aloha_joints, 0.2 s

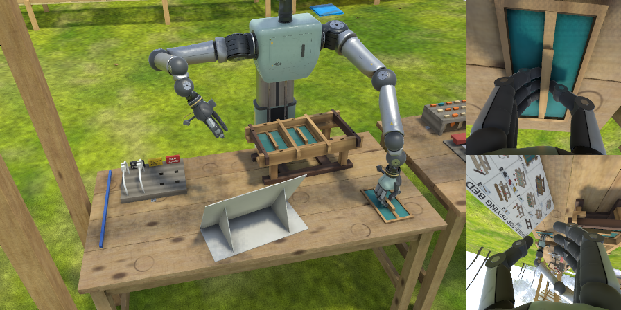R joints 127 95 -113 115 -74 24 -62, 451 -387 383, 29 51 -81, -95 9 -29, 34, tips 0 -27 145, 23 25 147, 0 25 147, -23 25 147. L joints 75 21 -120 43 -55 15 32, 637 297 26, 0 0 -100, -3 100 0, 8, tips 0 15 144, 23 -11 146, 0 -10 146, -23 -10 146. Torso joints 829. Base. Camera 1800 -543 1251, -80 12 -59, 19 98 -6
[1.316, 0.365, -2.098, 0.745, -0.955, 0.258, 0.563, 0.06, 0.000, 0.015, 0.144, 0.023, -0.011, 0.146, 0.000, -0.010, 0.146, -0.023, -0.010, 0.146, 2.218, 1.657, -1.976, 2.014, -1.290, 0.425, -1.075, 0.27, 0.000, -0.027, 0.145, 0.023, 0.025, 0.147, 0.000, 0.025, 0.147, -0.023, 0.025, 0.147, 0.829, 0.000, 0.000, 0.000]

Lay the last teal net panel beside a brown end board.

[1.340, 0.388, -2.086, 0.793, -0.974, 0.240, 0.572, 0.00, 0.000, -0.013, 0.128, 0.023, 0.005, 0.139, 0.000, 0.006, 0.139, -0.023, 0.006, 0.139, 2.219, 1.658, -1.976, 2.015, -1.290, 0.425, -1.075, 0.27, 0.000, -0.026, 0.145, 0.023, 0.024, 0.147, 0.000, 0.025, 0.147, -0.023, 0.025, 0.147, 0.829, 0.000, 0.000, 0.000]
